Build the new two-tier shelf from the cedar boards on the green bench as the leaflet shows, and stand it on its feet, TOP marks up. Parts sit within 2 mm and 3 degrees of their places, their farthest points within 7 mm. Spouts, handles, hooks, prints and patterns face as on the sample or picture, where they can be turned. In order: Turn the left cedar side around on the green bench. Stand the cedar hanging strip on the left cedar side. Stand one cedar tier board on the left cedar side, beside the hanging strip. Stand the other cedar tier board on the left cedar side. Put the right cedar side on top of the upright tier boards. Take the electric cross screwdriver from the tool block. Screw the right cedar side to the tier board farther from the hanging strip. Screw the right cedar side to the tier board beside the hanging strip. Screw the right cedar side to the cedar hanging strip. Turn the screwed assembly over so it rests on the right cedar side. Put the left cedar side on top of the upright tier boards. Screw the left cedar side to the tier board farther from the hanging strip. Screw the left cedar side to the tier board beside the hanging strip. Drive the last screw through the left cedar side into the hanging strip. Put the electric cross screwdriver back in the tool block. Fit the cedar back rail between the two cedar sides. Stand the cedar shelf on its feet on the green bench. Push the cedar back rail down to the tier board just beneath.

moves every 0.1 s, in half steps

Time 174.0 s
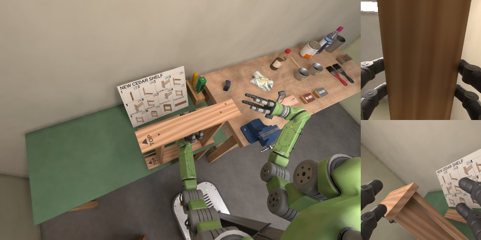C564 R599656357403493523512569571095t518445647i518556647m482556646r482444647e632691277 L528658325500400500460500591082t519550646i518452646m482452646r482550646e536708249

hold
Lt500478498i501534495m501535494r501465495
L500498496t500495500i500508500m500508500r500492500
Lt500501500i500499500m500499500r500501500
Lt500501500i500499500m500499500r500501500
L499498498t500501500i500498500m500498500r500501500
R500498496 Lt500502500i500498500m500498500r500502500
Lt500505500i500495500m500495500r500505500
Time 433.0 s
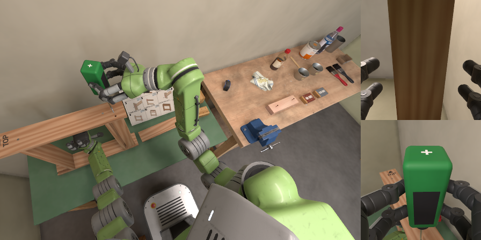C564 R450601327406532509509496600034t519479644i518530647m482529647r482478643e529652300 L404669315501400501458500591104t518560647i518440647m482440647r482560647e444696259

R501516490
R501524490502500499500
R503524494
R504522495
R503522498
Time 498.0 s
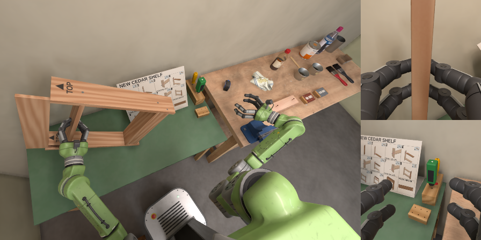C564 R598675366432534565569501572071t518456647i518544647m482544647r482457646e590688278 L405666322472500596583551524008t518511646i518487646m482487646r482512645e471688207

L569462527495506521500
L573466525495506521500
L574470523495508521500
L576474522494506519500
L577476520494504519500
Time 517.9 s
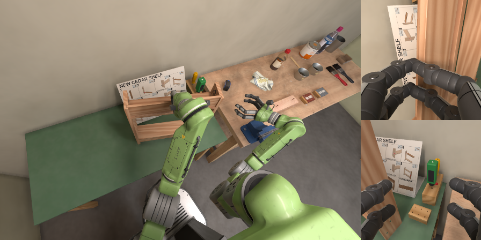C564 R599675365432533565569501572071t518456647i518544647m482544647r482457646e590688278 L510643343487576563516565425000t518496640i518490648m482486649r482493641e499645247

L495544513t500482487i500548462m500550462r500470474
Lt500482487i500548461m500551461r500469473
Lt500481486i500549459m500552459r500469472
Li500550459m500553458
Lt500480485i500551457m500554456r500468470
Li500551456m500554455r500467469
L494536509t500479484i500552455m500555454r500466468
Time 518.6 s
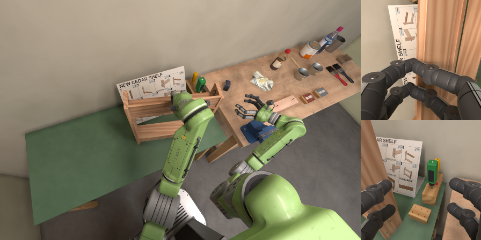C564 R599675365432533565569501572071t518456647i518544647m482544647r482457646e590688279 L510644342487576564516565426000t518495640i518490648m482485649r482493641e499645247

L495530505t500478483i500552453m500556453r500466467
L497524503i500553452m500556452r500465466
L498516500t500477482i500553451m500556451r500464465
L497506497t500476481i500554449m500557449r500464463
L497494497t500476480i500554448m500557448r500463462
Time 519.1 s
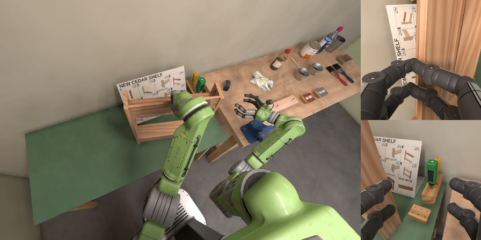C564 R599675366432534565569501572071t518456647i518544647m482544647r482457646e590688278 L510643342487577562516563424000t518496640i518491648m482487649r482494642e499644247

L498480498t500475479i500554447m500557447r500462460
L499464496i500554447r500461459
L498456489i500554446m500556446r500461458
L501456486t500474478i500555445m500557445r500460457
L502472488t500473477i500555443m500557443r500460455
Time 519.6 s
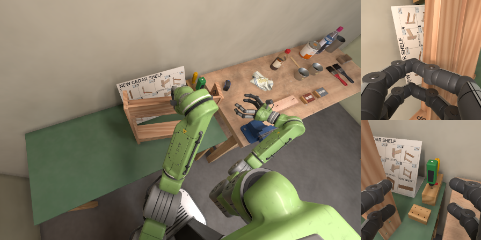C564 R598675366432534565569501572071t518456647i518544647m482544647r482457646e590688278 L510635341487578562516563424000t518496640i518491648m482487649r482495642e500638248

Lt500473476i500556442m500558442r500459454
L499498496t500474477i500555444m500556444r500461456
Lt500479482i500550454m500552454r500466465
Lt500485487i500545464m500546464r500471473
Lt500490492i500537474m500539473r500478481
Lt500495496i500528483m500530482r500486489
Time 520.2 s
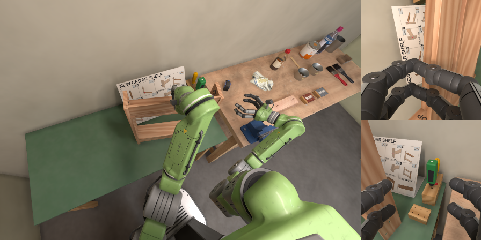C564 R598675366432534565569501572071t518456647i518544647m482544647r482457646e590688278 L511634341487578562516563424000t518498640i518492648m482488648r482496642e500637248

L499500496t500501499i500518490m500521489r500494495
L498500498t500507502i500508496m500510495r500503500
Lt500509503i500503499m500505497r500506502
Lt500508503r500505502
Lm500503498
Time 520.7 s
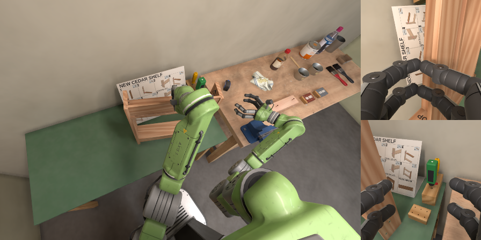C564 R599675366432534565569501572071t518456647i518544647m482544647r482457646e590688278 L510634341487578562516563424000t518507642i518493647m482491646r482503643e500637248

Lt500494497i500514492m500515492r500489494
Lt500473482i500539467m500539468r500464470
Lt500465472i500546450m500547451r500456453
Lt500472479i500540462m500541463r500462464
Lt500480486i500534472m500534473r500470475
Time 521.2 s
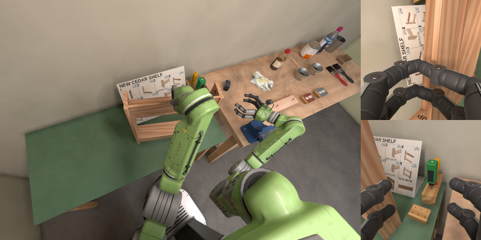C564 R599675366432534565569501572071t518456647i518544647m482544647r482457646e590688278 L510634341487578562516563424000t518503640i518496645m482493644r482501640e500637248

Lt500488492i500527480m500527481r500477483
Lt500494496i500519488m500519489r500485490
Lt500500499i500510495m500510495r500494496
Lt500505502i500501501m500501500r500502502
Lt500506503i500497502m500498502r500505503
hold
Lt500498499i500505497m500506497r500496498
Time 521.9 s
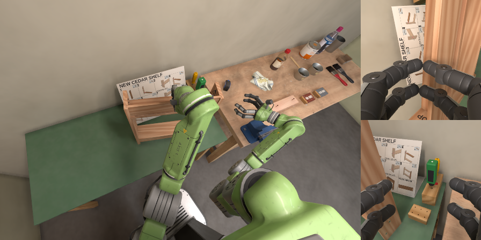C564 R599675366432534565569501572071t518456647i518544647m482544647r482457646e590688278 L510634341487578562516563424000t518510642i518494646m482490646r482506643e500637248

Lt500476486i500533474m500534475r500467476
Lt500461469i500548444m500548446r500453448
Lt500462466i500547440m500548441r500454443
Lt500469473i500544450m500544452r500459454
Lt500477481i500541460m500539463r500464465
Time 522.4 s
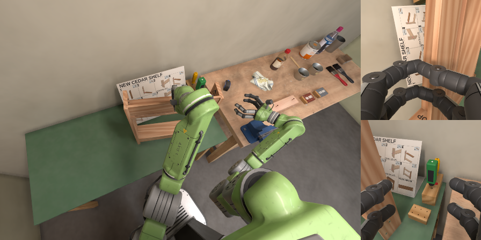C564 R599675366432534565569501572071t518456647i518544647m482544647r482457646e590688278 L510634341487578562516563424000t518501638i518496644m482494642r482502639e500637248

Lt500483487i500536469m500534472r500469473
Lt500488491i500529478m500528480r500474481
Lt500492495i500522486m500522487r500482489
Lt500497499i500514493m500514493r500489495
Lt500502502i500505499m500506499r500498500
Lt500507504i500497503m500498503r500505504
Lm500498502
Lt500504502
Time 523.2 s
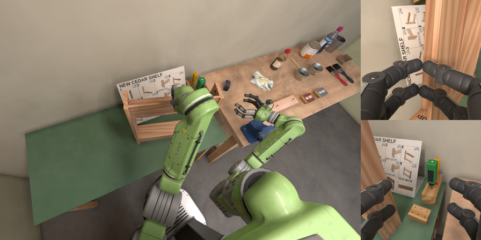C564 R599675366432534565569501572071t518456647i518544647m482544647r482457646e590688278 L510634341487578562516563424000t518510642i518494646m482490645r482506643e500637248

Lt500482490i500527481m500527482r500475483
Lt500464473i500546452m500547454r500454455
Lt500459462i500548434m500550436r500451437
Lt500465470i500545445m500547447r500455449
Lt501473478i500542455m500543457r500460459
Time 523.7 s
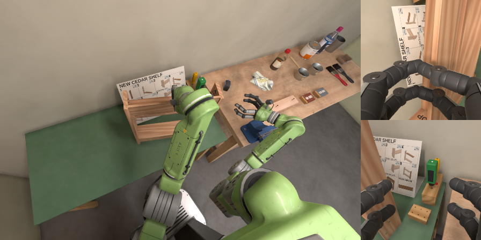C564 R599675366432534565569501572071t518456647i518544647m482544647r482457646e590688278 L510634341487578562516563424000t518502638i518496644m482493642r482502640e500637248

Lt501479484i500538464m500538466r500465468
Lt501484489i500532473m500532475r500471476
Lt500489493i500526481m500526482r500477483
Lt500494497i500519489m500519489r500484491
Lt500500501i500511496m500510496r500492497
Lt500505503i500501501m500501501r500501502
Lt500507503i500497503m500498502r500504503
hold
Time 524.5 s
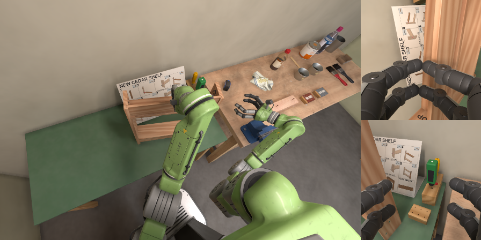C564 R599675366432534565569501572071t518456647i518544647m482544647r482457646e590688278 L510634341487578562516563424000t518508641i518494646m482491645r482505642e500637248

Lt500496499i500508496m500509496r500493497
Lt500474484i500536470m500536472r500466473
Lt500460468i500549441m500549445r500452445
Lt500462466i500547439m500548441r500454441
Lt500469474i500544450m500544453r500458454
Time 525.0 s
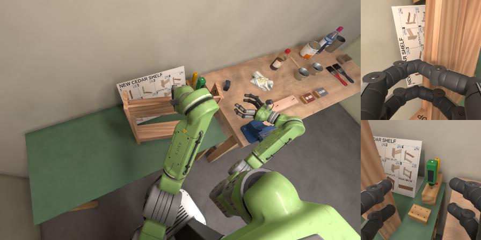C564 R599675366432534565569501572071t518456647i518544647m482544647r482457646e590688278 L510634341487578562516563424000t518502638i518496644m482493642r482502640e500637248

Lt500477481i500541459m500539463r500463464
Lt500482486i500536468m500534471r500468472
Lt500487491i500530477m500529479r500474480
Lt500492495i500523485m500522487r500481488
Lt500497498i500515492m500514493r500488494
Lt500502502i500506499m500506499r500496500
Lt500507504i500497503m500497503r500504504
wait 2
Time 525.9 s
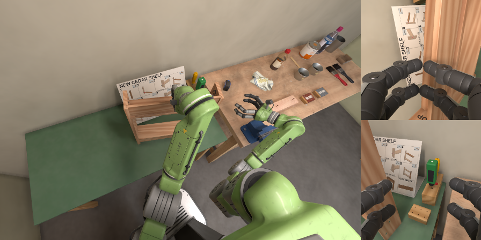C564 R599675366432534565569501572071t518456647i518544647m482544647r482457646e590688278 L510634341487578562516563424001t518511642i518494646m482490645r482506644e500637248

Lt500484492i500524484m500525485r500477485
Lt500465476i500545456m500546458r500456458
Lt500459462i500548434m500550436r500451436
Lt501465468i500545443m500547445r500454446
Lt501472476i500543453m500543456r500459458
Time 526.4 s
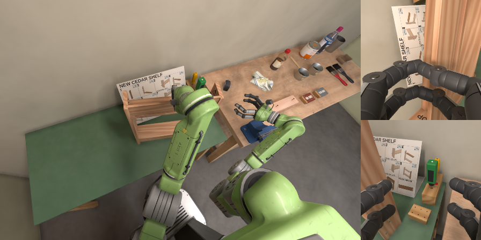C564 R599675366432534565569501572071t518456647i518544647m482544647r482457646e590688278 L510634341487578562516563424000t518502638i518496644m482494642r482502640e500637248

Lt501479484i500539463m500538466r500464467
Lt500484488i500533472m500532474r500470475
Lt500489493i500527481m500526482r500476483
Lt500494497i500520488m500519489r500483490
Lt500499500i500511495m500511495r500491496
Lt500504502i500502500m500503500r500500501
Lt500506503i500497503m500498502r500505503
Lt500505503m500498502
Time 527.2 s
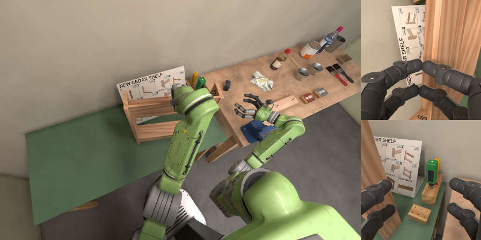C564 R599675366432534565569501572071t518456647i518544647m482544647r482457646e590688278 L510634341487578562516563424000t518509641i518494646m482491644r482506643e500637248

L494498489502498500500t500505502i500496502m500497501r500504502
L483496472507496504500t500512504i500487503m500488503r500513504
L473492451513492505500t500524504i500473503m500474503r500528504
L463490435519488506500t500528502i500468501m500471502r500532502
L455488425521486508500t500519500i500477499
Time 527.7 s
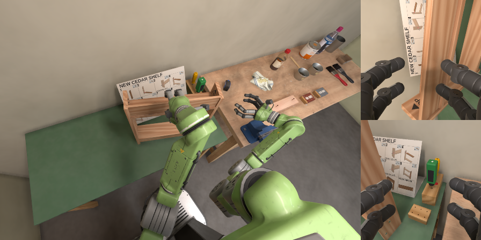C564 R599675366432534565569501572071t518456647i518544647m482544647r482457646e590688278 L505633333482571568518570431045t518532646i518471650m482470648r482529648e498644241

L451490424521486508500i500488498m500490499r500512499
L446496429519486508500t500501500i500497498r500503499
L440502436515486507500
L437504442513488507500t500499501m500501500r500499500
L434506443513488507500t500499501
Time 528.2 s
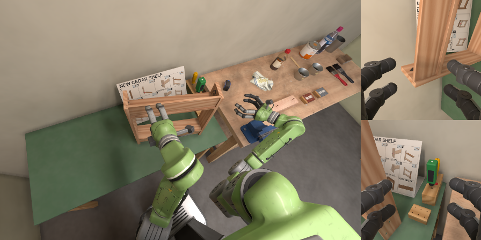C564 R599675366432534565569501572071t518456647i518544647m482544647r482457646e590688278 L488631314468556576519583447063t518540646i518461647m482460647r482540646e495661230

L432506445513488507500i500501500
L430506442513488505500t500499500r500499500
L430506442515490505500
L430506442515490507500t500499500m500501500r500499500
L432508445513488507500
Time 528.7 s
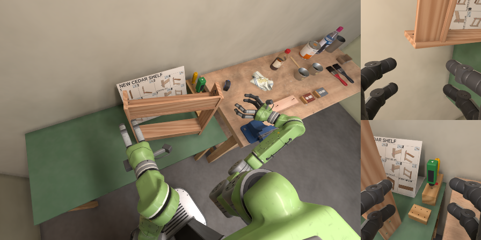C564 R598675366432534565569501572071t518456647i518544647m482544647r482457646e590688278 L470633300459543580519590461061t518539646i518461647m482461647r482539647e488673218

L434506447513488507500
L437506450511490504500
L448504456509492504500
L462502467507494504500
L481502484
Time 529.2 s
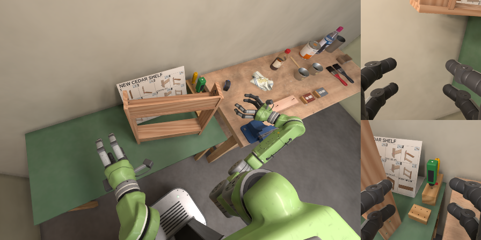C564 R598675366432534565569501572071t518456647i518544647m482544647r482457646e590688278 L456634289452534581518594471061t518538646i518461647m482461647r482539647e483682207

hold
hold
hold
hold
hold
hold
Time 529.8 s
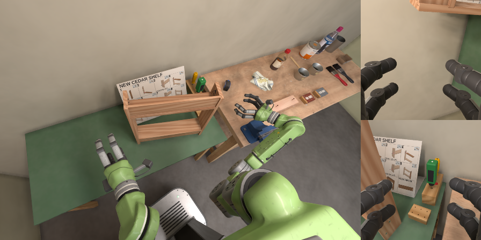C564 R599675366432534565569501572071t518456647i518544647m482544647r482457646e590688278 L456634289451535580518594470061t518538646i518461647m482461647r482539647e483682207

L497500497
hold
hold
hold
hold
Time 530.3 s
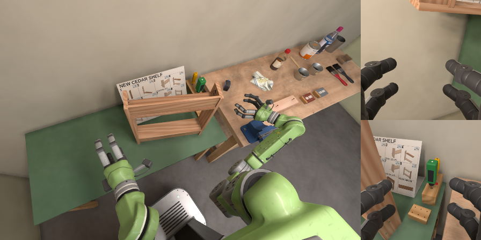C564 R599675366432534565569501572071t518456647i518544647m482544647r482457646e590688278 L456634290451535580518594470061t518538646i518461647m482461647r482539647e483682207

hold
hold
hold
hold
hold
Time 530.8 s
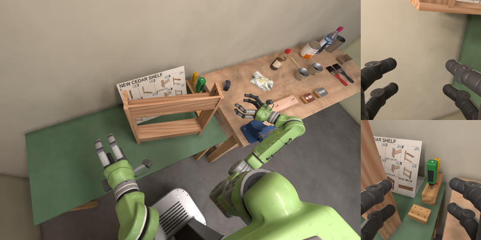C564 R599675366432534565569501572071t518456647i518544647m482544647r482457646e590688278 L456634289451535580518594470061t518538646i518461647m482461647r482539647e483682207

done
